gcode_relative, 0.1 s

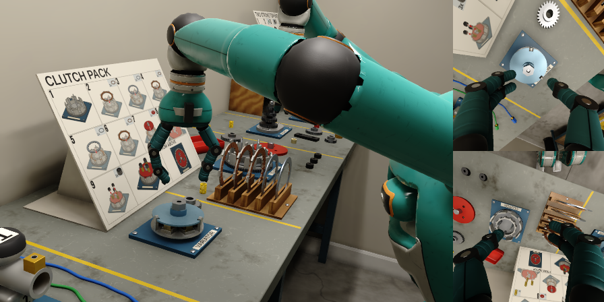R 377 -255 203, 0 0 -100, 0 100 0, 74, tips 0 -50 146, 12 41 147, -12 41 147. L 563 70 123, 0 0 -100, -96 -28 0, 51, tips 0 40 146, 12 -28 147, -12 -28 147. Base. Camera 469 811 406, 2 -95 -30, -99 -6 10

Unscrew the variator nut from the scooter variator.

T1 G91 G1 X0.0 Y0.0 Z0.0 A0.0 B0.0 C0.0 S55.3
T1 M100 (thumb) 0.0 3.0 0.0
T1 M100 (index) 0.0 -3.2 0.0
T1 M100 (middle) 0.0 -3.2 0.0
T2 G91 G1 X0.2 Y-0.4 Z-3.3 A0.0 B-0.2 C-1.0 S38.5
T2 M100 (thumb) 0.0 -3.8 0.0
T2 M100 (index) 0.0 1.1 0.1
T2 M100 (middle) 0.0 1.1 0.1
